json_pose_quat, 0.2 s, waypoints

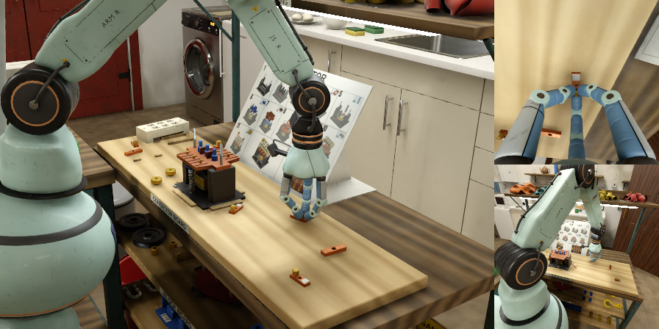R 427 -200 45, 0 0 -100, 96 -26 0, 5, tips 0 -11 146, 9 5 146, -9 5 146. Base. Camera -238 -1069 589, 48 79 -37, 86 -52 0
{"arm": {"position": [0.427, -0.200, 0.045], "rotation": [0.001, -0.795, -0.606, -0.002], "gripper": 0.005, "thumb": [0.000, -0.011, 0.146], "index": [0.009, 0.005, 0.146], "middle": [-0.009, 0.005, 0.146]}, "base": [0.000, 0.000, 0.000]}

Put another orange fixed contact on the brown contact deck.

{"arm": {"position": [0.427, -0.200, 0.051], "gripper": 0.013, "thumb": [0.000, 0.008, 0.135], "index": [-0.015, -0.010, 0.127], "middle": [0.015, -0.008, 0.128]}}
